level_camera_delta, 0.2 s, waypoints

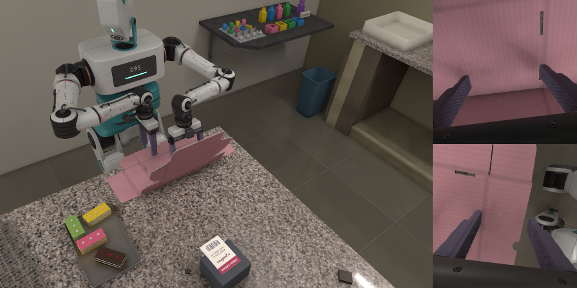R -228 1012 1081, 4 100 -5, -59 6 80, 76. L -54 1012 1023, 12 98 -17, 80 0 60, 116. Base. Camera 1044, 4 67 74, 100 -6 0

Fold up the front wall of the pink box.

R497513504500503501500 L495511498500503500500 B500500500
